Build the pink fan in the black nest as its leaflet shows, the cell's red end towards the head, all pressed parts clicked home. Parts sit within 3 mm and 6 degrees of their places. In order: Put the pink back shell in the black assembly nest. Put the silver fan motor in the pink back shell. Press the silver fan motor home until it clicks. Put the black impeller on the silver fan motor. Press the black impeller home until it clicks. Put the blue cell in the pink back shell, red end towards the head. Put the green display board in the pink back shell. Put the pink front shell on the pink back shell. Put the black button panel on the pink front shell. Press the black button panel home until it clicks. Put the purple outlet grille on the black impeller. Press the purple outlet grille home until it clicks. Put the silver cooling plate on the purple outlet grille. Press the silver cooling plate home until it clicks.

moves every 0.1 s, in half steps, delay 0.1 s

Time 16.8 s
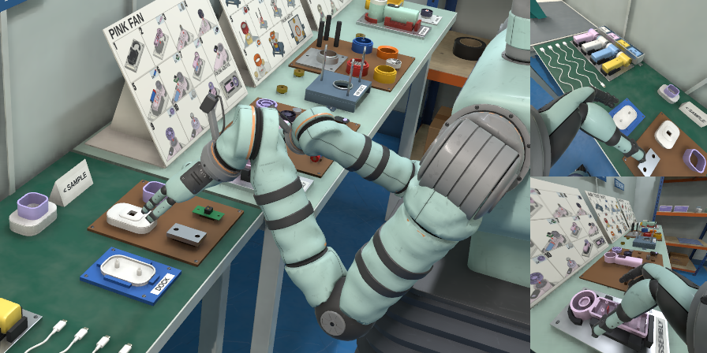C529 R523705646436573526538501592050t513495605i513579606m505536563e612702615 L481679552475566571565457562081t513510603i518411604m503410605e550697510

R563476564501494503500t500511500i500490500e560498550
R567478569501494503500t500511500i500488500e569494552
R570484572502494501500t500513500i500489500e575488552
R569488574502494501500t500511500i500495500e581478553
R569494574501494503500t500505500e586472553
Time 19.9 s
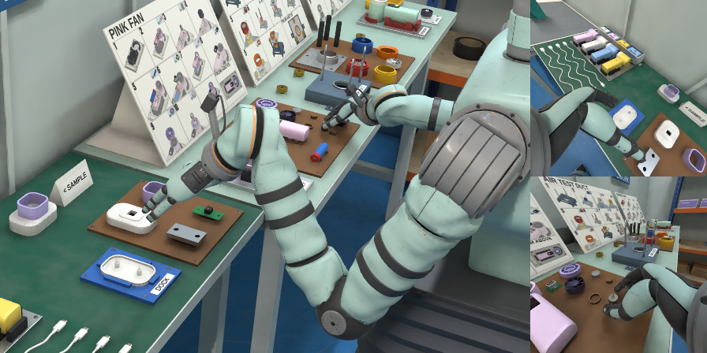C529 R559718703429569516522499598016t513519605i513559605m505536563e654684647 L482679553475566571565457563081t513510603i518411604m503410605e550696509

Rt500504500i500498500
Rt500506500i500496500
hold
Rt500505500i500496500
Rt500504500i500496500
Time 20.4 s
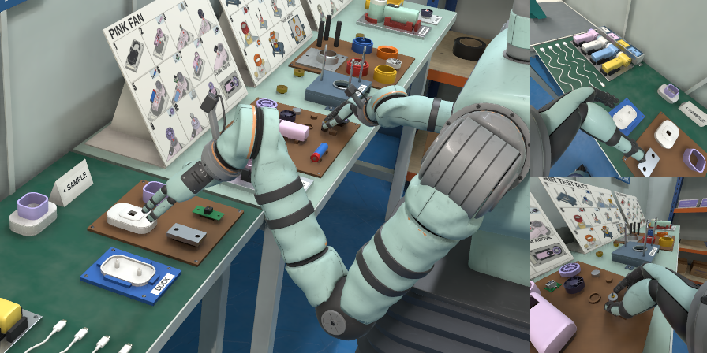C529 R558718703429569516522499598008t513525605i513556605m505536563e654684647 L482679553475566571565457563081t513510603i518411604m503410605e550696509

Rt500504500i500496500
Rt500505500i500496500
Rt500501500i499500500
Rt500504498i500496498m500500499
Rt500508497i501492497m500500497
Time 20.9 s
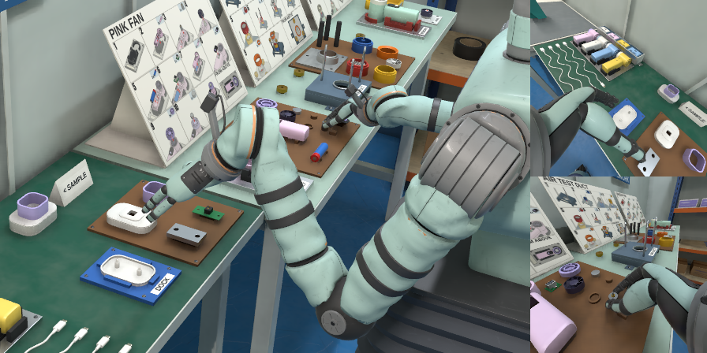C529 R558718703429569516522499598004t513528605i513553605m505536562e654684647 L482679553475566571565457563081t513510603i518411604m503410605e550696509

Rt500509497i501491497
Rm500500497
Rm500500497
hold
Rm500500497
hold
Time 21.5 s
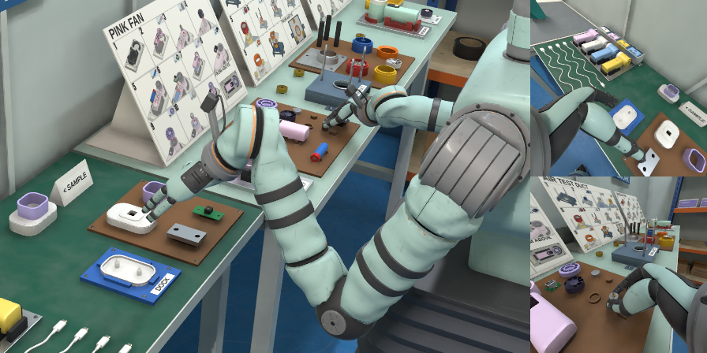C529 R558718704429569516522499598003t513528604i513552605m506536556e654684647 L482679553475566571565457563081t513510603i518411604m503410605e550696509

hold
Rm500500497
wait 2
R501480498
R500462496m500501499
R494450489e499492511
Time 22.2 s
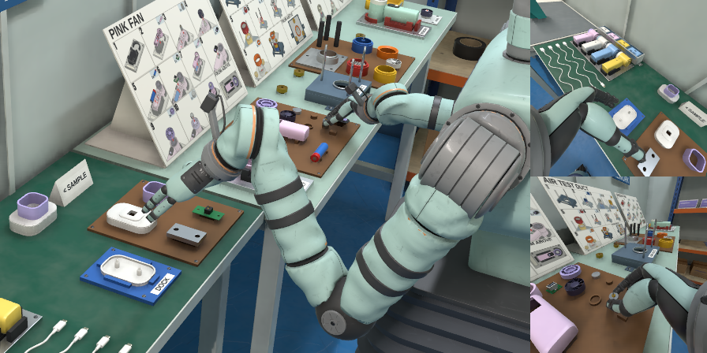C529 R558714703429569516522499598003t513528604i513552605m506537553e654683647 L482679553475566571565457563081t513510603i518411604m503410605e550696509

R485448480e490496511
R467456462e473512501
R448466445e454528490
R435476430e439538480
R428484422e429542473
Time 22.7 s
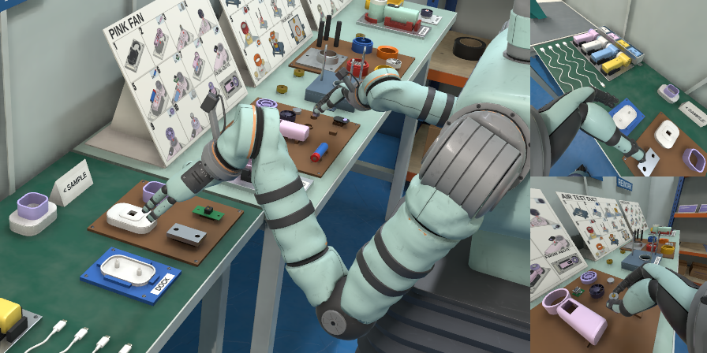C529 R548705692429569516522499598004t513528604i513552605m506537553e645688646 L482679553475566571565457563081t513510603i518411604m503410605e550696509

R427490420e424540469
R427492420e422534464
R427494420e421530461
R427496420e422524459
R427498420e423518457
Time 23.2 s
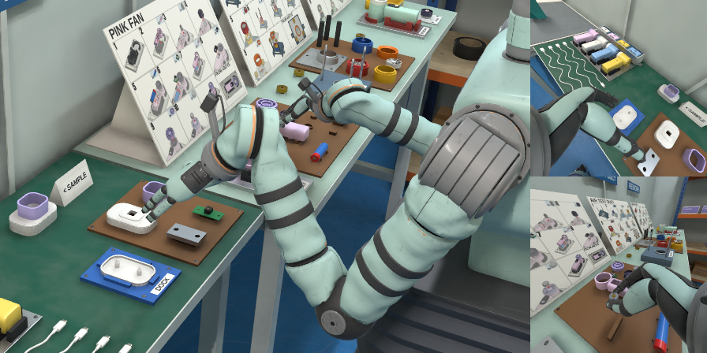C529 R527704670429569516522499598004t512528604i513552605m506537553e624697636 L482679552475566571565457563081t513510603i518411604m503410605e550697510

R428500422500498500500e427510457
R433506425e433506460
R438510429e440502463
R449512443e450500470
R462510458e464498479
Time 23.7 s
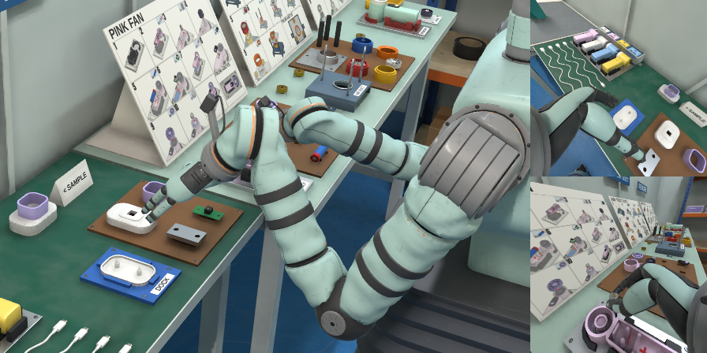C529 R509706651429569516521499598004t512528604i513552605m506537553e606698625 L481679552475566571565457563081t513510603i518411604m503410605e550697510

R482504476
hold
hold
R502498501
hold
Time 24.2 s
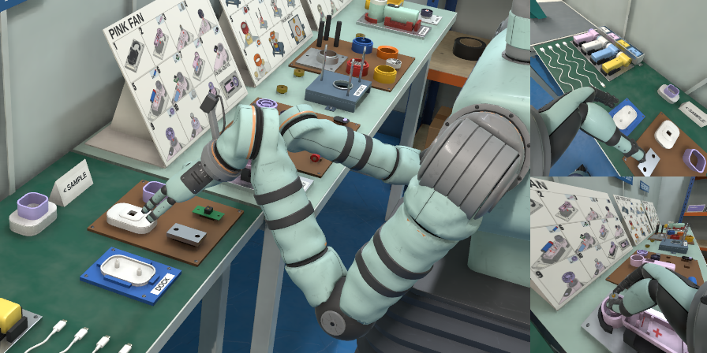C529 R506707648429569516521499598004t512528604i513552605m506537553e604698623 L482679552475566571565457563081t513510603i518411604m503410605e550697510

hold
R502502501
R503508504
R503514504
R504516502
R503514499
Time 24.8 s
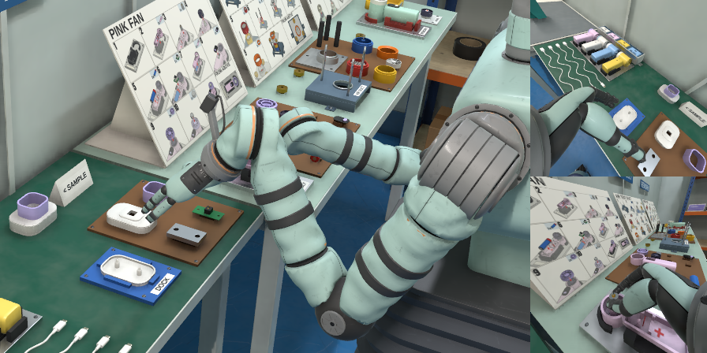C529 R506710649429569516521499598004t512528604i513552605m506537553e605698624 L482679552475566571565457563081t513510603i518411604m503410605e550697510

R501512498
hold
hold
Rt501506498i501494499
Rt500502500i500498500
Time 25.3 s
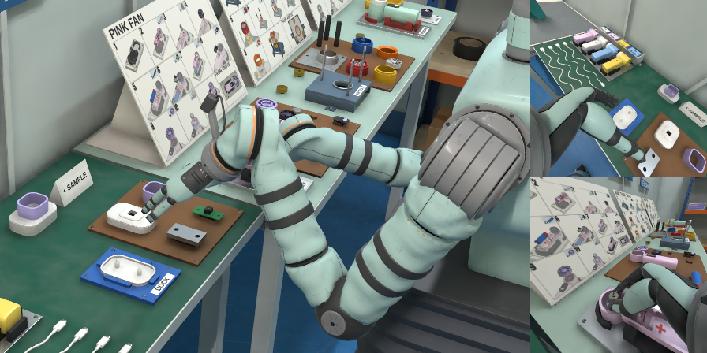C529 R506712649429569516521499598004t513529604i513552605m506537553e605698624 L482679552475566571565457563081t513510603i518411604m503410605e550697510

Rt500499500i500501500
Rt500498500
Ri500501500
Rt500499500
hold
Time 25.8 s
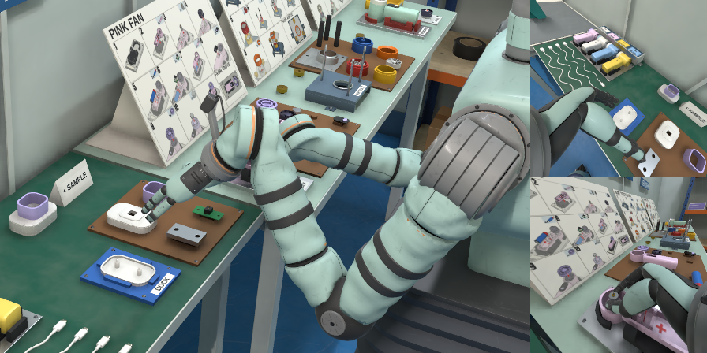C529 R506713649429569516521499598007t513526604i513554605m506537553e605698624 L481679552475566571565457563081t513510603i518411604m503410605e550697510

R503482499
R503468499
R500462500t500498500m500499504
R500464500m500499506e489496504
R503478499t500498500m500499504
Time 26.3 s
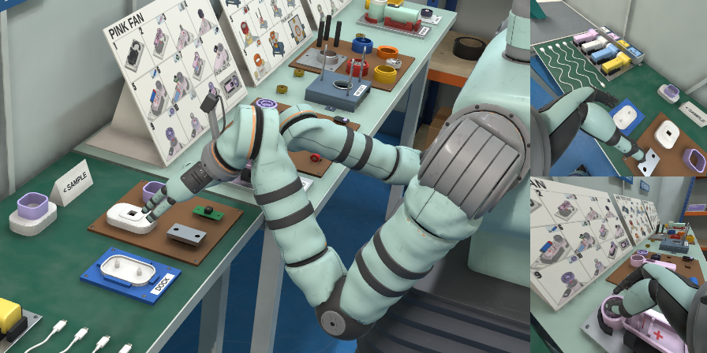C529 R506706649429569516521499598008t513525604i513554605m506536556e603698623 L482679552475566571565457562081t513510603i518411604m503410605e550697510

Ri500501500
Rt500499500m500500502
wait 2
Rm500500502
hold
R502498501m499500502
hold
Rm500500502
Rm500501501
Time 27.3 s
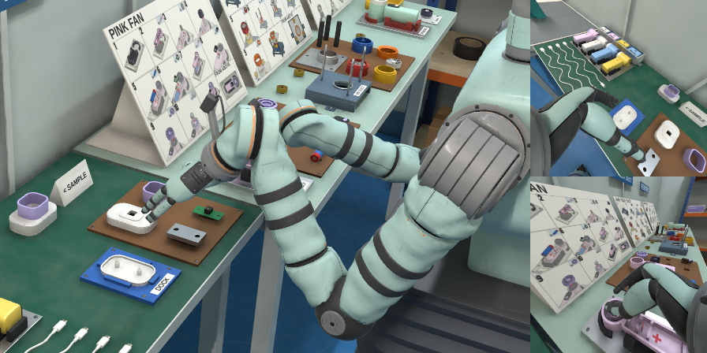C529 R506705649429569516521499598010t513524604i513555605m505536562e603698623 L482679552475566571565457563081t513510603i518411604m503410605e550697510

hold
Rt500499500i500501500m500501501
Rt500492502i500510502m499501510
Rt500480502i501521502m499511529
Rt500471500i503527500m499536540
Rt500473497i506523497m500548532
Ri506514497m501538515
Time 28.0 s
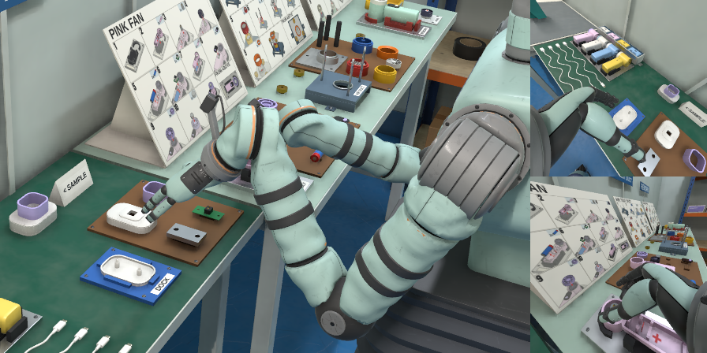C529 R506705649429569516521499598063t513498605i516582606m504565603e603698623 L482679552475566571565457563081t513510603i518411604m503410605e550697510

Rm501524502
hold
hold
R499496497499500493500t500506501i500498501m500497500
R498496495497500483500t500512501i500493501m500490500
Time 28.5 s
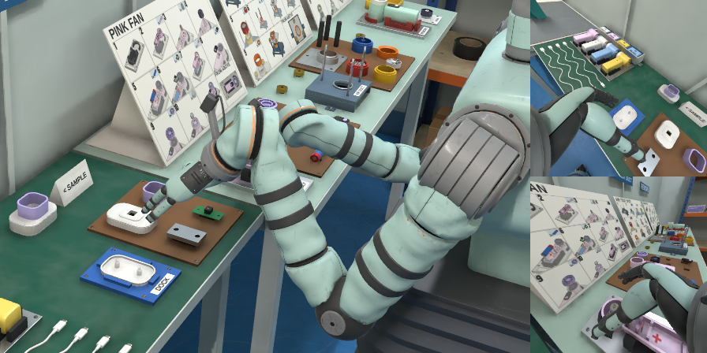C529 R506705649431570515521499598080t513491603i520589604m505588605e602698623 L482679552475566571565457563081t513510603i518411604m503410605e550697510

R498496495496500476500t500516501i500488501m500488500
R497496492494500471500t500513500i500488500m500488500
R495496491492502465500t500512500i500490500m500488500
R495496491492502465500t500507500i500489500m500488500
R495496491492500465500i500493500m500496500e449478481
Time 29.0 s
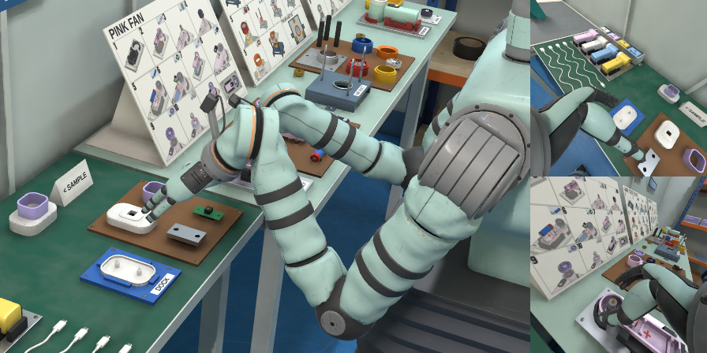C529 R506706647453588511521499598048t513510605i520572606m505569605e591695615 L481679552475566571565457563081t513510603i518411604m503410605e550697510

R495496491492500465500t500507500i500499500e451474492
R495496491494500466500t500502500i500499500m500498500e450472494
R494496493494500466500t500499500m500499500e451470497
R494496493491500467500t500503500i500495500m500496500e453468498
R495496491492500470500t500501500i500498500m500498500e457468498
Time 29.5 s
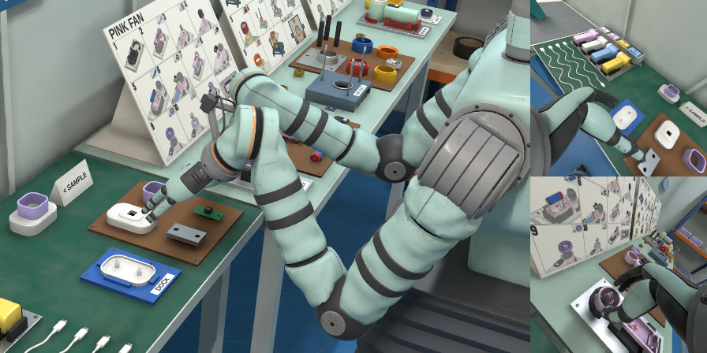C529 R505706644484599504521500598041t513513605i520567606m505566605e578687614 L481679552475566571565457563081t513510603i518411604m503410605e550697510

R498498495495500473500m500499500e464472501
R498498495496500480500t500507499i500497499m500496499
R500496496496500489500t500502500i500498500m500499500
Rt500507499i500495499m500496499e495494506
Rt500497500i500499500m500501500
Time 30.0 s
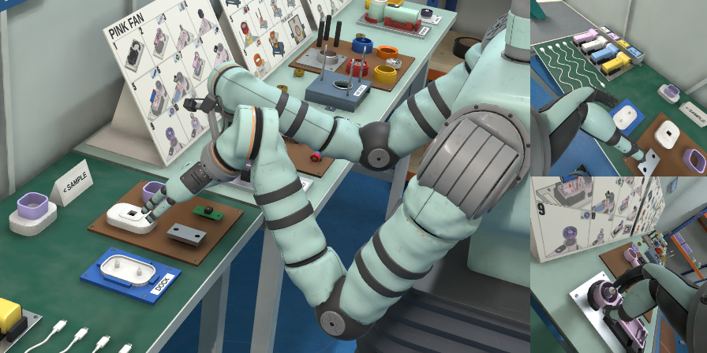C529 R504706643500600500521500598032t513518604i520563605m505563605e572683613 L481679552475566571565457563081t513510603i518411604m503410605e550697510

hold
R502498501
Ri500501500
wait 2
R503504499
R503512499
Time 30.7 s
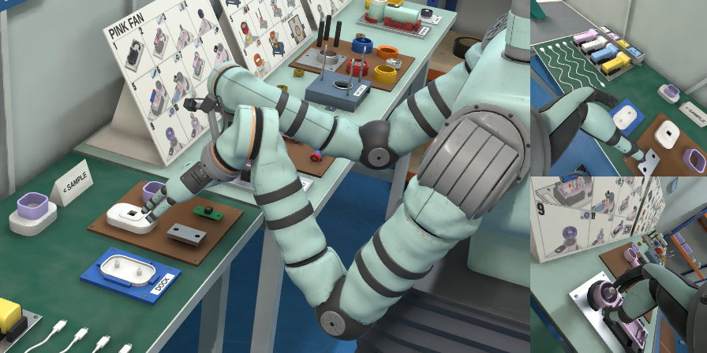C529 R504706643500600500521500598035t513515604i520563605m505564605e572683614 L481679552475566571565457563081t513510603i518411604m503410605e550697510

R503516499
R503516499
R503516499e502500514
R503518499m501500501
R502518501
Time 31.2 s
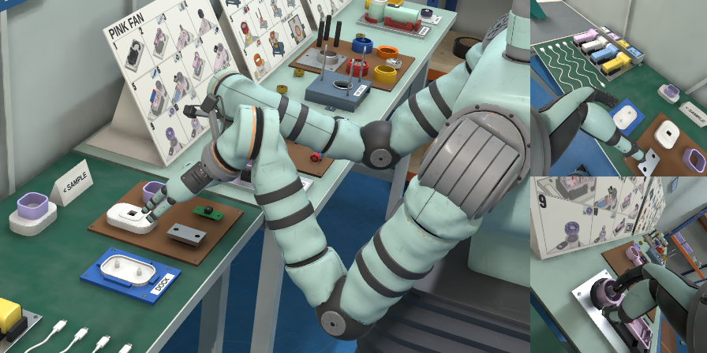C529 R505710643499600501521499598035t513515604i520563605m505564604e573683616 L482679552475565571565457562081t513510603i518411604m503410605e550696509

Ri501500501
hold
R500516500496500498500m501500502
Ri500501501 L499498502
R501516498496500500500i500502501m500501502
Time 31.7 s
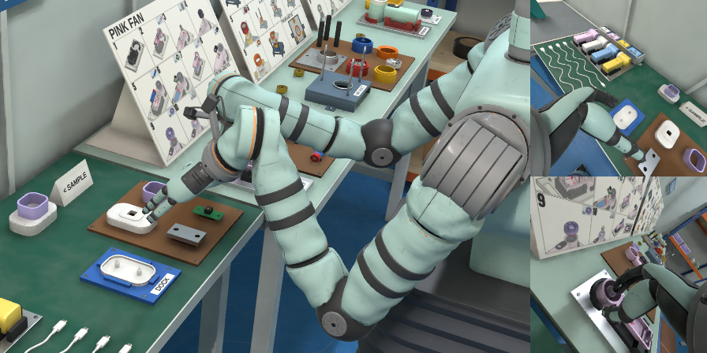C529 R505710643500600503521497598035t513515604i520562605m505563605e572683616 L482679552475566571565457562081t513510603i518411604m503410605e549696509

hold
R500514500i500502501m500501502
R502502501
R503486499e497498501
R502470501i501502501m501502501e494494504
R503460499i501500500m500501500e492490503
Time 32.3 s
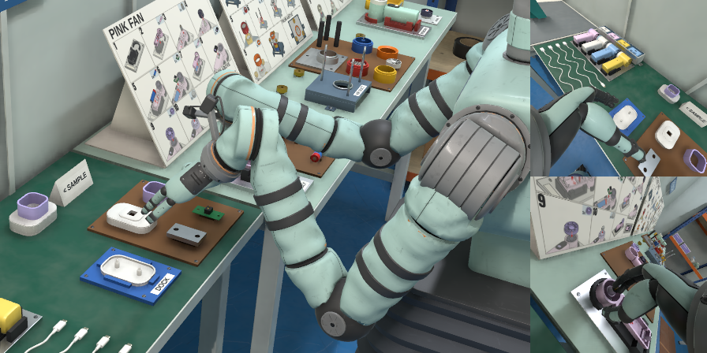C529 R504708643500600501521499598036t513515604i520564606m505564607e572683616 L481680552475566571565457563081t513510603i518411604m503410605e549697510

R504472497i500499499m500500499
hold
Rm500499499
hold
R502498501
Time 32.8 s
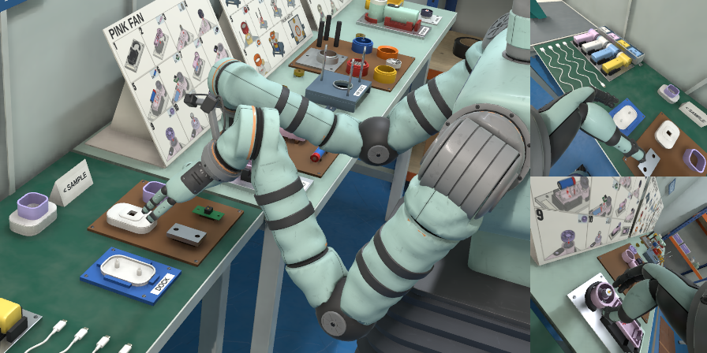C529 R504704643500600501521499598036t513515604i520564605m505564605e571682616 L482679552475566571565457562081t513510603i518411604m503410605e550696509

hold
Rt500499501i500501501
Rt500494501i499508501m499491496
Rt500487501i496513501m499481483
Rt500480500i495518500m499475467
Rt501483499i495516498m500482463
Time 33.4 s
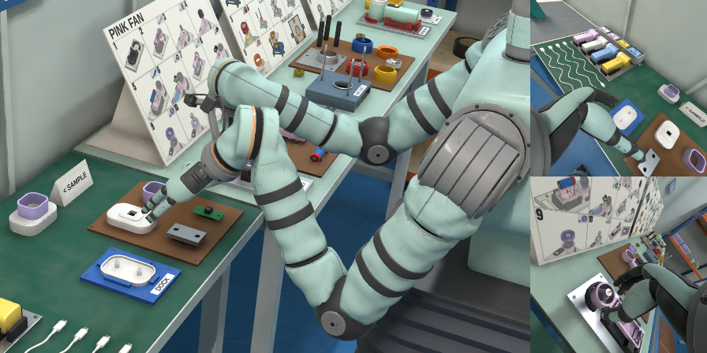C529 R504704643500600500521500598042t513507605i518574607m505549595e571682616 L482679552475566571565457562081t513510603i518411604m503410605e550696509

Rt500487498i496510498m501492477
Rt500493498i497506498m501498491
Rm501500496
Rm500500497
hold
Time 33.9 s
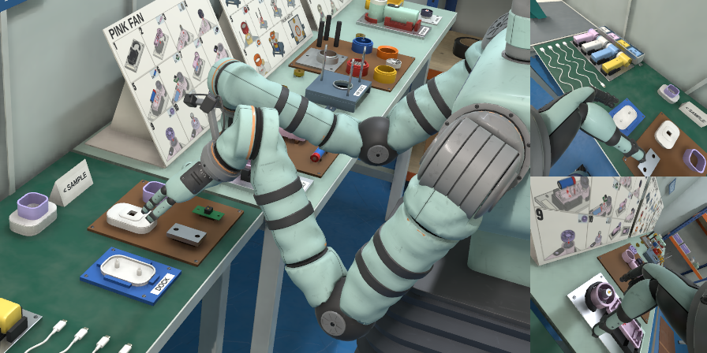C529 R504704643500600500521500598060t513490603i513588604m505536564e571682616 L481679552475566571565457563081t513510603i518411604m503410605e550696509

R506496505501500503500t500508501i500496501
R520492523502500510500t500513501i500490501
R537488544503500517500t500515501i500490501
R553486562504500524500t500512500i500488500
R563486573507502528500t500502500i500497500e578532569
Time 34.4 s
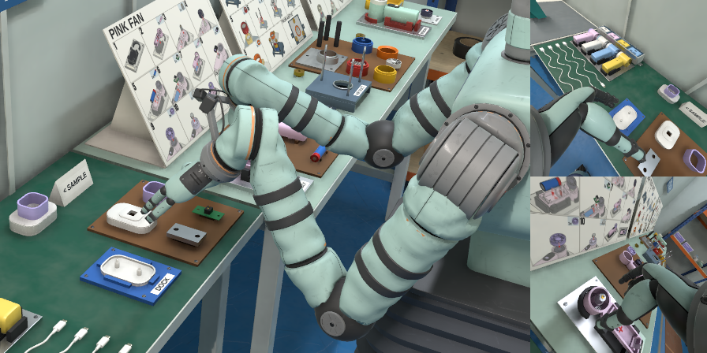C529 R510702650490600502521500598042t513503605i513579605m505536563e581688622 L481679552475566571565457562081t513510603i518411604m503410605e550696509

R567488580506502529500t500507500i500491500m500500498e590524582
R566492581505500531500t500503500i500496500m500500499e600516584
R566496581507500532500i500497500e608504581
R566498581508502530500t500498500i500499500m500500501e615492576
R567498580508502530500t500501500i500497500e618480568
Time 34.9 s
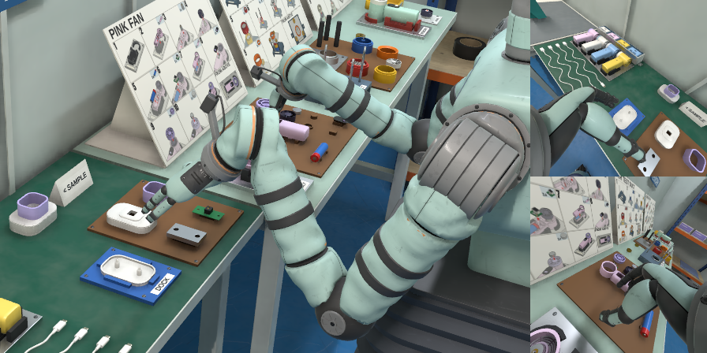C529 R526701673462592509522500598032t513509605i513571605m505536562e609691644 L482679552475566571565457562081t513510603i518411604m503410605e550696510

R567500580507500532500t500506500i500491500m500500499
R565502579507500532500t500499500i500499500m500500499
R562506575508500530500t500499500i500502500m500500501
R559514572506500529500m500500501e598464521
R554518565505500527500e583466512
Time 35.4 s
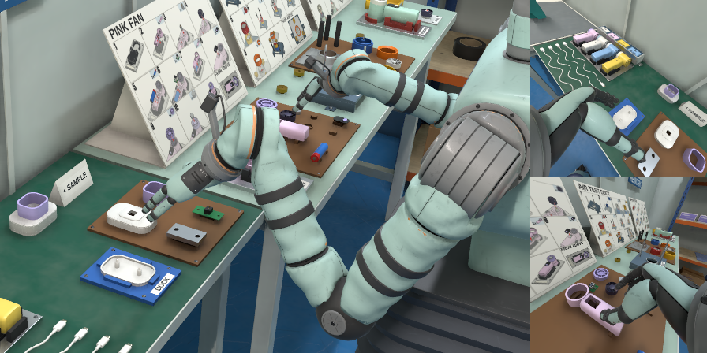C529 R543702695437577515522500597030t513509605i513568605m505536562e640682655 L482679553475566571565457562081t513510603i518411604m503410605e550697509

R544516552505500522500e559478501
R532510535504500515500e537488497
R517506517503500508500e517496497
hold
hold
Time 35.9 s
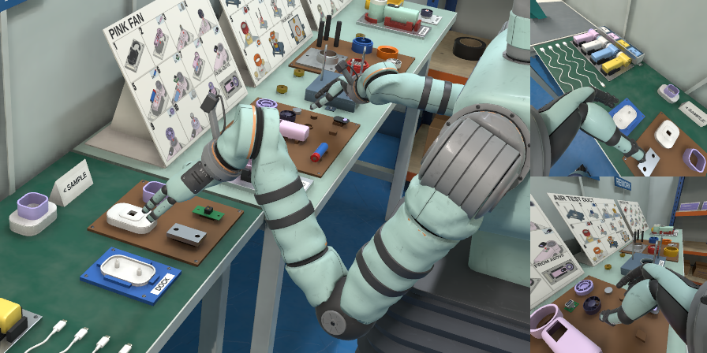C529 R551705706427566517522500598031t513509605i513569605m505536562e650679655 L482679553475566571565457563081t513510603i518411604m503410605e549697510

hold
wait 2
R499496497
hold
R500496496
hold
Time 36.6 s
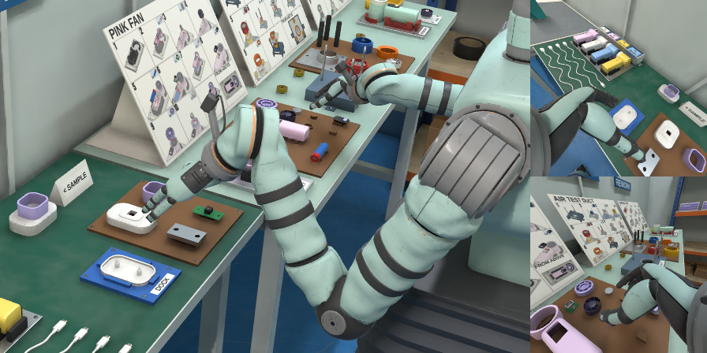C529 R551705706427566517522500597031t513509605i513569605m505536562e649679655 L482679553475566571565457563081t513510603i518411604m503410605e549697510

hold
R489504504
R474510508
R463516509
R457522511
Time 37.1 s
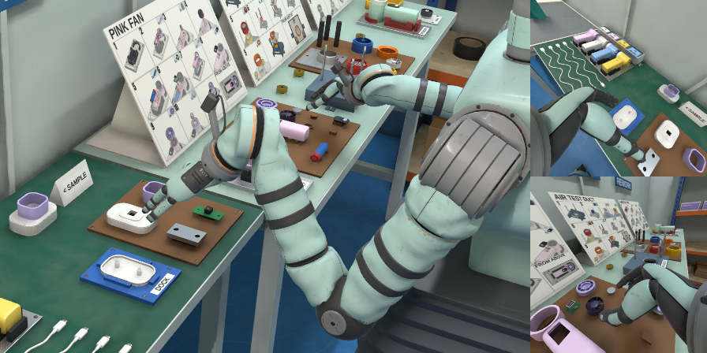C529 R547708707427566517522500598031t513509605i513569605m505536562e644681655 L482679553475566571565457563081t513510603i518411604m503410605e549697510

R459524512e454508505
R465524508e460506506
R478522505
R490522502
R496518500
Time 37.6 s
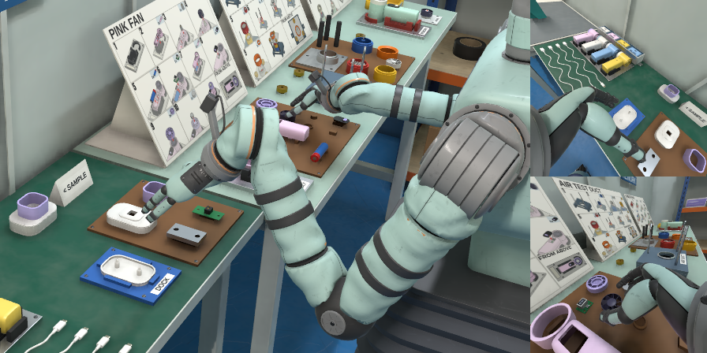C529 R538715710427566517522500597031t513509605i513569605m505536562e635683656 L482679553475566571565457563081t513510603i518411604m503410605e550697510

R501514498
hold
hold
Rt500503500i500497500
R501498498t500506500i500495500
Ri500495500
